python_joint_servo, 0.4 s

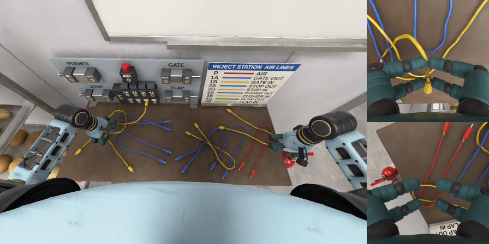R joints -38 51 25 131 55 -96 -55, 288 -386 131, 0 0 -100, 29 96 0, 20, tips 19 -18 109, 19 18 109, -19 18 109, -19 -18 109. L joints -19 45 4 118 44 -86 -2, 367 357 76, 15 -4 -99, -94 31 -15, 0, tips 19 7 107, 19 -9 107, -19 -11 107, -19 12 107. Torso joints 834. Base. Head 1 62. Camera 116 1 675, 47 1 -88, 2 -100 0
right.servo_j([-0.658, 0.885, 0.439, 2.281, 0.960, -1.674, -0.969])
right.gripper.move(0.020)
right.move_thumb(0.019, -0.018, 0.109)
right.move_index(0.019, 0.018, 0.109)
right.move_middle(-0.019, 0.018, 0.109)
right.move_ring(-0.019, -0.018, 0.109)
left.servo_j([-0.324, 0.785, 0.078, 2.054, 0.761, -1.494, -0.028])
left.gripper.move(0.000)
left.move_thumb(0.019, 0.007, 0.107)
left.move_index(0.019, -0.009, 0.107)
left.move_middle(-0.019, -0.011, 0.107)
left.move_ring(-0.019, 0.012, 0.107)
torso.move(0.834)
base.move(0.000, 0.000, 0.000)
head.move(0.022, 1.079)

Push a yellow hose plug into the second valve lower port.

right.servo_j([-0.658, 0.885, 0.439, 2.280, 0.961, -1.674, -0.969])
left.servo_j([-0.076, 0.863, -0.154, 1.952, 0.970, -1.429, -0.636])
left.move_thumb(0.019, -0.005, 0.098)
left.move_index(0.019, 0.009, 0.092)
left.move_middle(-0.019, 0.006, 0.094)
left.move_ring(-0.019, -0.005, 0.093)
